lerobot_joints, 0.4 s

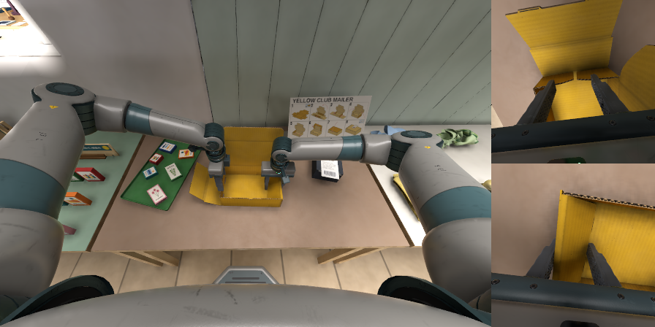R joints 69 31 -100 105 66 -76 80, 523 -128 846, 0 -1 -100, 3 100 -1, 55. L joints 86 27 -114 109 77 -67 -6, 522 104 905, 0 1 -100, 100 -2 0, 70. Torso joints 831. Base. Head 0 53. Camera 127 -1 1548, 60 0 -80, 0 -100 0
{"right_j1.pos": 68.9, "right_j2.pos": 31.3, "right_j3.pos": -99.7, "right_j4.pos": 104.7, "right_j5.pos": 66.3, "right_j6.pos": -75.8, "right_j7.pos": 79.7, "right_grip.pos": 43, "left_j1.pos": 86.0, "left_j2.pos": 26.7, "left_j3.pos": -114.5, "left_j4.pos": 108.7, "left_j5.pos": 77.4, "left_j6.pos": -66.8, "left_j7.pos": -6.1, "left_grip.pos": 54, "t1.pos": 830.8, "forward.pos": 0.0, "left.pos": 0.0, "turn_left.pos": 0.0, "pan.pos": 0.1, "tilt.pos": 52.8}

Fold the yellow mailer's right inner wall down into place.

{"right_j1.pos": 68.6, "right_j2.pos": 31.5, "right_j3.pos": -99.7, "right_j4.pos": 104.4, "right_j5.pos": 66.1, "right_j6.pos": -75.4, "right_j7.pos": 79.3, "right_grip.pos": 42, "left_j1.pos": 85.3, "left_j2.pos": 26.6, "left_j3.pos": -114.8, "left_j4.pos": 108.2, "left_j5.pos": 76.3, "left_j6.pos": -66.2, "left_j7.pos": -5.8, "left_grip.pos": 55, "t1.pos": 830.0, "forward.pos": 0.0, "left.pos": 0.2, "turn_left.pos": 0.0, "pan.pos": 0.2, "tilt.pos": 52.8}
